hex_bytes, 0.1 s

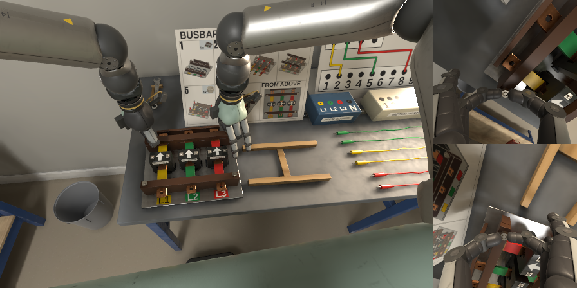R 35 524 395, -1 100 0, 50 1 -87, 7, tips 0 -14 129, 23 79 145, 0 11 130, -23 79 144. L -204 526 371, 0 100 -1, 66 -1 -75, 8, tips 0 14 128, 23 -82 144, 0 -12 130, -23 -86 141. Base. Head -9 56. Camera 591, 0 83 56, 100 0 0

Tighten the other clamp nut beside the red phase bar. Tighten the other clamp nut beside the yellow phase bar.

800800800800800800FFF8007EE80F80080080080082781C800800800800800800800800800FFF8008158108008008008007DC812800800800800800800800800
